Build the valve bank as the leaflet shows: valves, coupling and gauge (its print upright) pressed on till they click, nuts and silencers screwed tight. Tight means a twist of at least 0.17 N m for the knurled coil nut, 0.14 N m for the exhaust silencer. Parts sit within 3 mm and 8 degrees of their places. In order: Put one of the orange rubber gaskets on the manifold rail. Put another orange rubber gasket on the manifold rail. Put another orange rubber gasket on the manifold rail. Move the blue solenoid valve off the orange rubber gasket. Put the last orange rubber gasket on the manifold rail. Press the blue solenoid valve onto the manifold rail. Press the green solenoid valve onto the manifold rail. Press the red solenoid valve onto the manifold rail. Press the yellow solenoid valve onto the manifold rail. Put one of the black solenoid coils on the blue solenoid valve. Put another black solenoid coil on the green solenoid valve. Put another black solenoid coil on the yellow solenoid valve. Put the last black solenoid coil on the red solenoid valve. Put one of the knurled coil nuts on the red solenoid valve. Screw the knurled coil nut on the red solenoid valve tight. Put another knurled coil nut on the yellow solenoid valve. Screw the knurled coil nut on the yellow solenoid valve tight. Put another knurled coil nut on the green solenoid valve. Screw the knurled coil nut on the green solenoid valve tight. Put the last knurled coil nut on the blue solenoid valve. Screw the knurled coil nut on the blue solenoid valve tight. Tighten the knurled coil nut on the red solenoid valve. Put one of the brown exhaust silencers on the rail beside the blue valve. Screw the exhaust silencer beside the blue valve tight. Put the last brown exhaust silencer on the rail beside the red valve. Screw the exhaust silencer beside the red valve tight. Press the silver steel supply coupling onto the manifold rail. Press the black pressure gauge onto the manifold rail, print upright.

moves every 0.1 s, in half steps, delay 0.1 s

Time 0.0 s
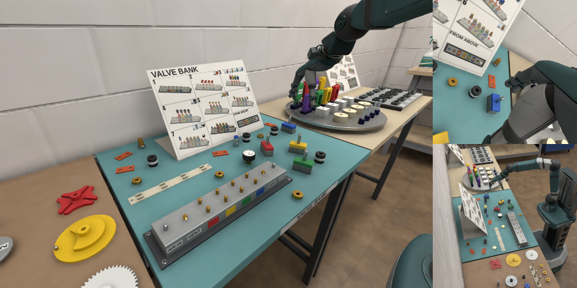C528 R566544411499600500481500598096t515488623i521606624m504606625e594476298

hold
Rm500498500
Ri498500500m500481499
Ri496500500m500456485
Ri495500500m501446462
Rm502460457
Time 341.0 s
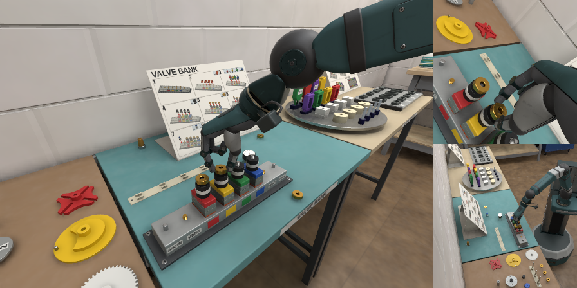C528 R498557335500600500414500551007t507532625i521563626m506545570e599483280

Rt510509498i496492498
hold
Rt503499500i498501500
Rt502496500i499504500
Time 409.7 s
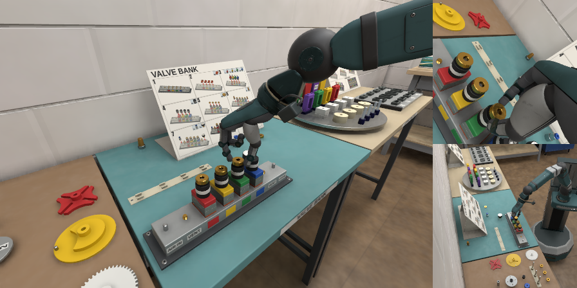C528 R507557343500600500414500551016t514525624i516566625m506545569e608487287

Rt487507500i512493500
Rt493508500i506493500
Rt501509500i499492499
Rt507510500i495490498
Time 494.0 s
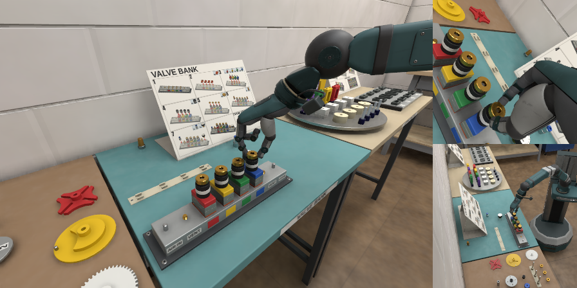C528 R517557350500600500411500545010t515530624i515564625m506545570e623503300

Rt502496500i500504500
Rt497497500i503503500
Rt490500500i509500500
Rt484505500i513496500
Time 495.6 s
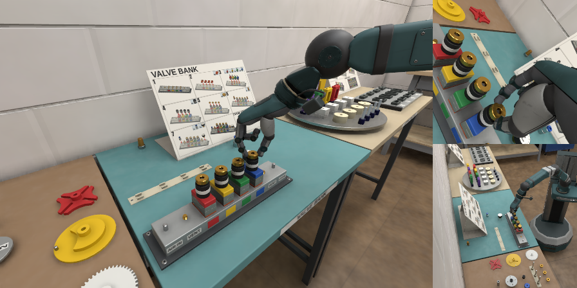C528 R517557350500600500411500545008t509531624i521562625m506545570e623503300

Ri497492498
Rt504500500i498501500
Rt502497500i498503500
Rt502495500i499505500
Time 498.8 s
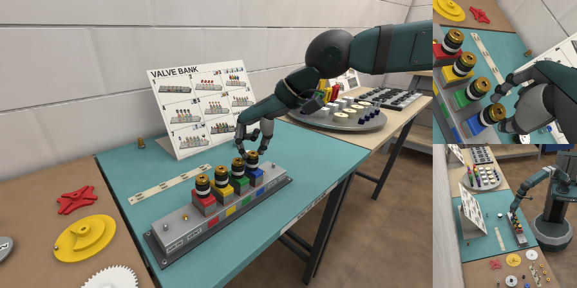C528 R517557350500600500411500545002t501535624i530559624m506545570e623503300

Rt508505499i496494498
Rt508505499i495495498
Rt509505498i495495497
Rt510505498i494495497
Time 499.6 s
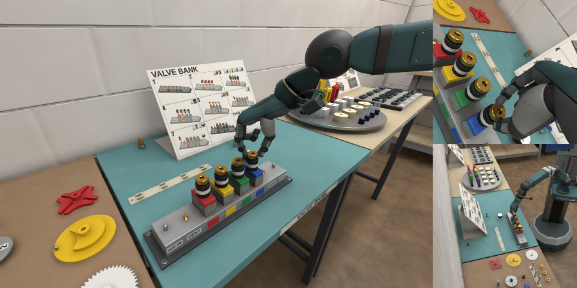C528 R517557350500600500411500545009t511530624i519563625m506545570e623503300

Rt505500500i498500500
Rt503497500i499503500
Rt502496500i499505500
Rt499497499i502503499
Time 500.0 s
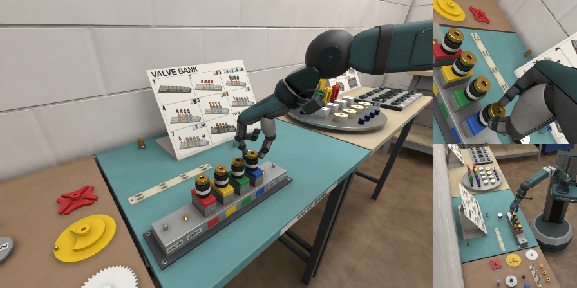C528 R517557350500600500411500545013t516527624i515566625m506545570e623503300

Rt492500499i508501499
Rt485504500i513496500
Rt485507500i513494500
Rt492508500i508493500
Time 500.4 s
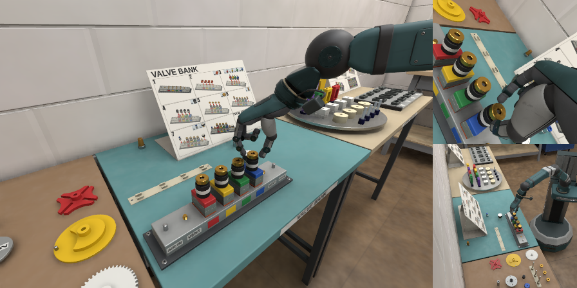C528 R517557350500600500411500545013t505528624i526566625m506545570e623503300

Rt500509499i500492499
Rt506510499i495490498
Rt508509499i495491498
Rt508505500i496494499
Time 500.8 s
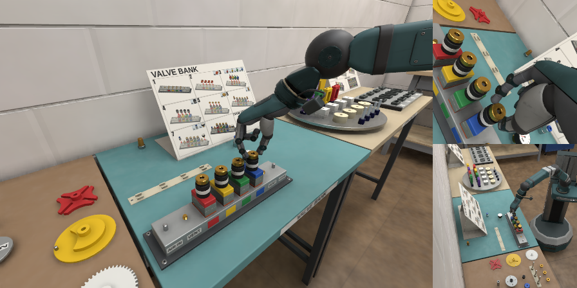C528 R517557350500600500411500545001t501536624i529559625m506545570e623503300

Rt509505499i496494498
Rt509504499i495494498
Rt510504498i494494497
Rt511505498i493494497
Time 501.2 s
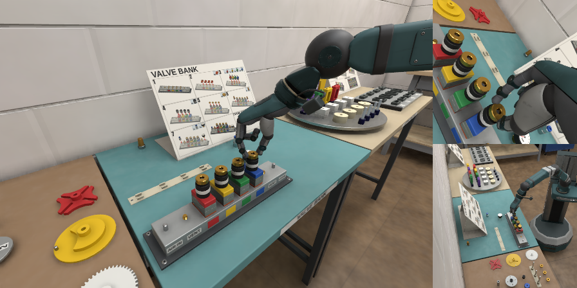C528 R517557350500600500411500545003t503534624i526560625m506545570e623503300

Rt512506498i493494497
Rt512506498i494493497
R502500500t512507498
Ri499492498
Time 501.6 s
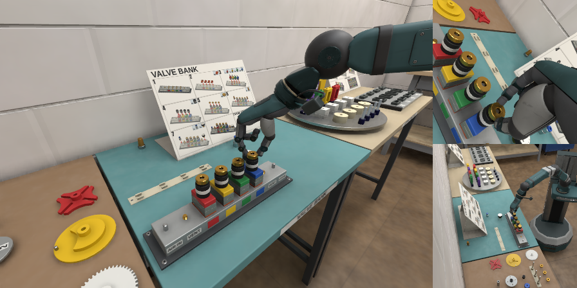C528 R517557350500600500411500545007t509532623i517563625m506545570e623503300

Rt508504499i500495499
Rt507498500i499501499
Rt507493501i499505500
Rt506494501
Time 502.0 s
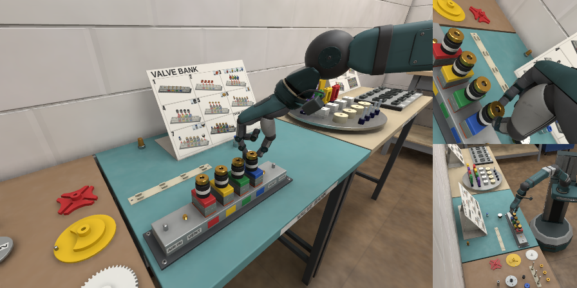C528 R517557350500600500411500545008t511531623i516564625m506545570e623503300

Rt501496500i499503500
hold
Ri500501500
Ri501500500
Rt499500501i500500501m500500502
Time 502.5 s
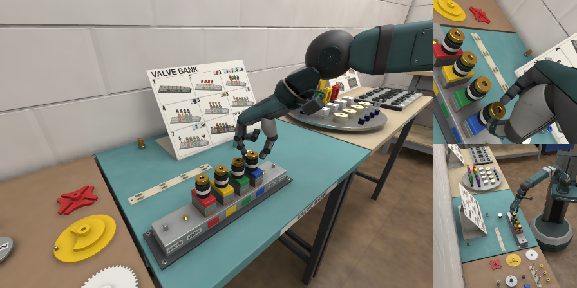C528 R517557350500600500411500545017t516525624i515569626m506545571e623503300

hold
Rm500500502
Rt499499500i500501499m500500502
R500500502
R498502502t500499500i500501500m500499501
Rm500499501
hold
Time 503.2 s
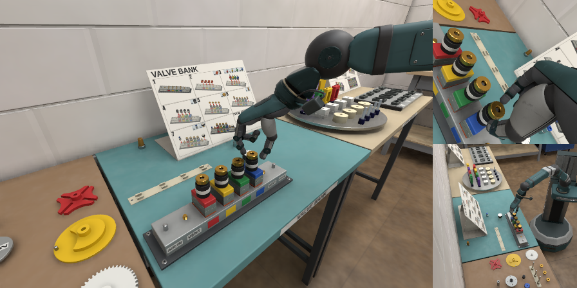C528 R517557351500600500411500545018t515524624i515570625m506544574e623503300

hold
Rt500504500i500495500
Rt500505500i500494500
Ri500494500
Rt500504500i500494500
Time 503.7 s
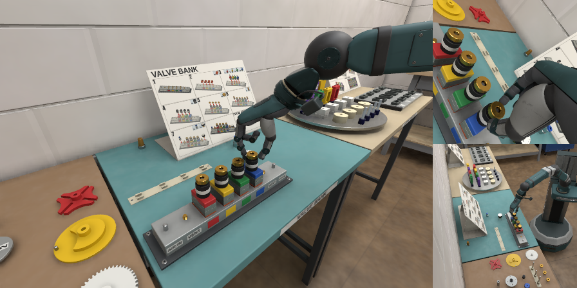C528 R517557351500600500411500545014t515527624i515567626m506544574e623503300

Rt500499500i501494500
Rt500501500i500497499
Rt500506499i501494498m500500499
Rt501511498i501491497m500500497
Rt501511497i502490497
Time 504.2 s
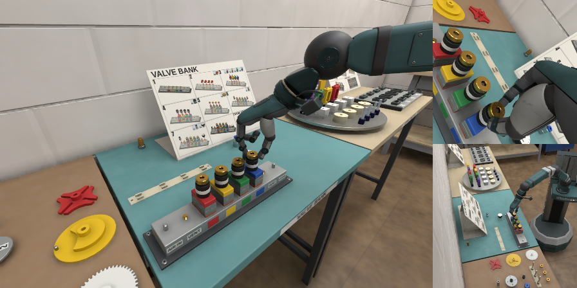C528 R517557351500600500411500545009t515529624i515562626m506544572e623503300

Rt501511497i502488497m500500497
Rt501511497m500500497
Rm500500497
Rm500500497
hold
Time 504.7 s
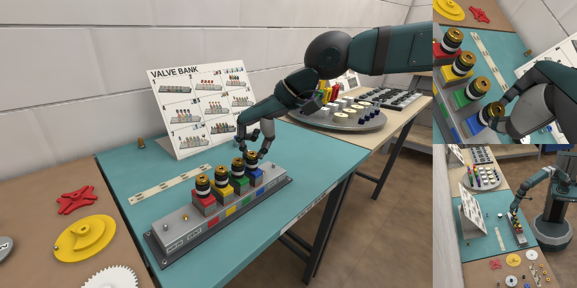C528 R517557351500600500411500545009t515529624i516562626m507544568e623503300

Rm500500497
hold
Rm500500497
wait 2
Rm500501498
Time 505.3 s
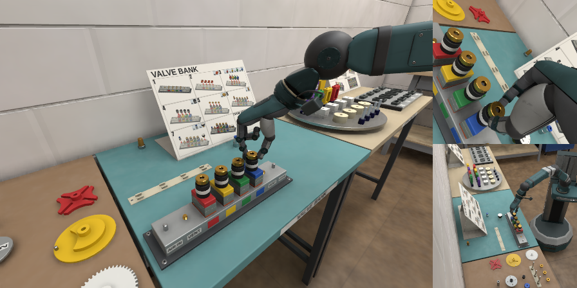C528 R517557351500600500411500545009t515529624i516562626m507545563e623503300

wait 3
Rt501506498i501494498m500500501
Rt500496500i500504500m500500502
Rt498495500i501505500m500500503
Rt494497500i506503500m500500503
Rt489502500i511498500
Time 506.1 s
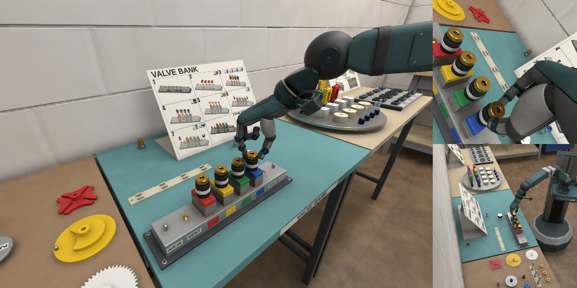C528 R517557351500600500411500545015t514526624i517566626m507545565e623503300

Rt487506500i513494500m500499502
Rt490508500i509493500
Rt498508500i502492499m500500502
Rt505510499i495490498
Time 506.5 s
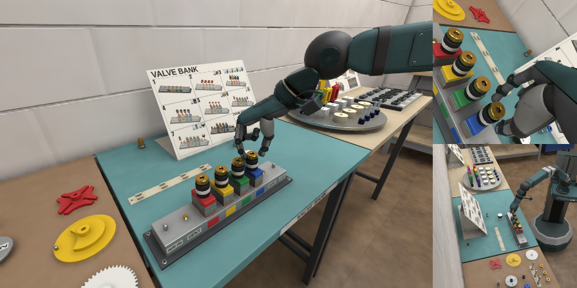C528 R517557351500600500411500545006t500531624i531560626m507544567e623503300

Rt509511499i493488497
Rt510507500i495491498
hold
Rt510507499i495492497m500500501
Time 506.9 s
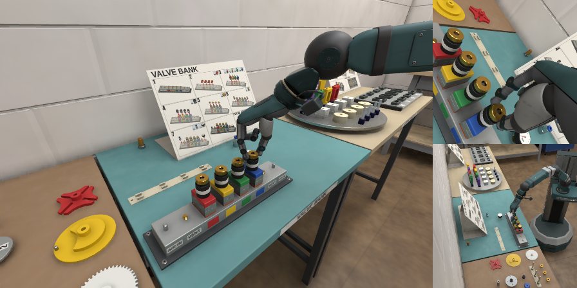C528 R517557351500600500411500545001t504535625i528557626m507545569e623503300

Rt511507498i494492496
Ri493492496
Rt513508497i493492496
R502498502498502500500t515508497i494491496
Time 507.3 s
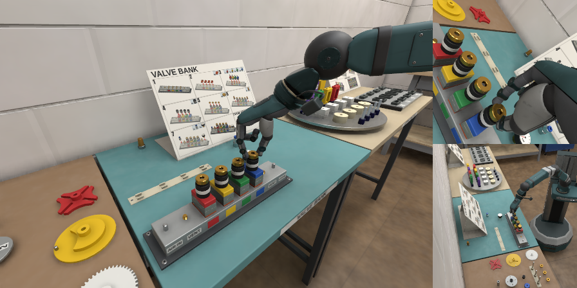C528 R516557350500600500411500545004t503533624i523559626m507545569e623503300

Rt516510497i496491497
hold
R503498504500500500500t513499501i497503501
Rt512496501i497506500
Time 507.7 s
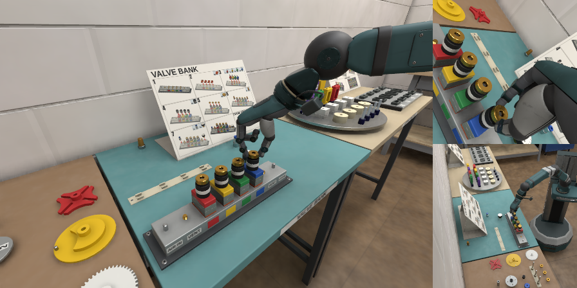C528 R516557350500600500411500546008t505530623i518560626m507545569e623503300

Rt510496501i497506500
Rt500498500i503503499
Rt491500500i509500500
Rt486504500i514496500
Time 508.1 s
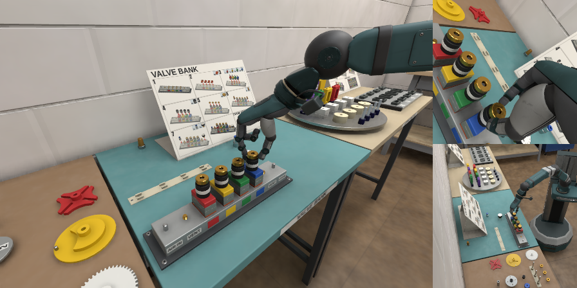C528 R517557350500600500411500546015t515525625i516566626m507545569e623503300

Rt486507500i512493500
Rt494508499i506492499
Rt503510499i498490498
Rt509512499i494488497
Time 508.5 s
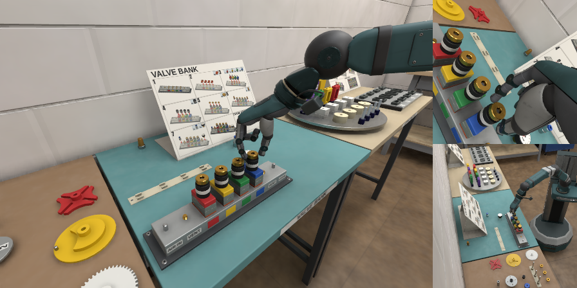C528 R517557351500600500411500546004t501532624i531559626m507545569e623503300

Rt510508500i493491498
hold
Rt509507499
Rt510507498i495492496
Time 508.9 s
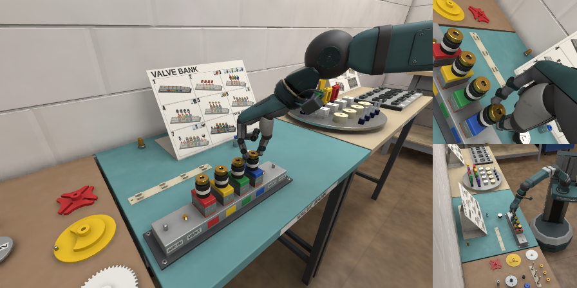C528 R517557350500600500411500546002t503534625i527558626m507545569e623503300

Rt511507498i495492496
Rt512508498i495492496
Rt513508498i495492497
Rt514509498
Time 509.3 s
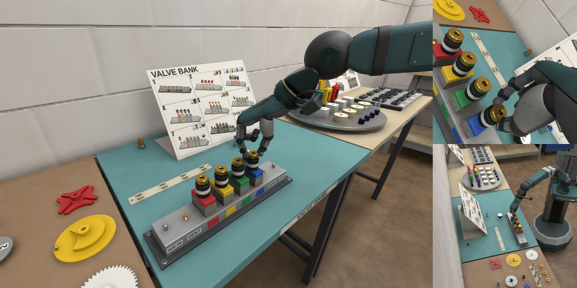C528 R517557350500600500411500546004t504532624i523559626m507545569e623503300

Ri496491497
Rt511510498
Rt510506499i498495498
Rt509498500i499503499
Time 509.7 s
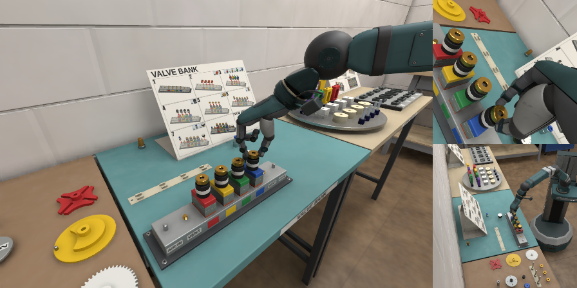C528 R516557350500600500411500545007t504530624i518560626m507545569e623503300

Rt509495500i500507500
Rt508496501
Rt504498500i499503500
Rt503499500i498501500
